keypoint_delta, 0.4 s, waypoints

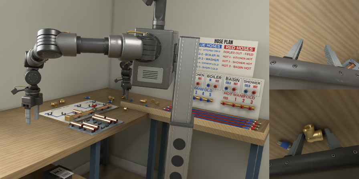R -39 539 2258, 0 100 0, -41 0 91, 57. L -459 450 1294, 0 100 0, 19 0 98, 60. Base. Camera 542, 1 20 98, 100 -7 0

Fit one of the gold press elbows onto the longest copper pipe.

R500501500483499536516499463 L500500500500500500500500500 B500500500
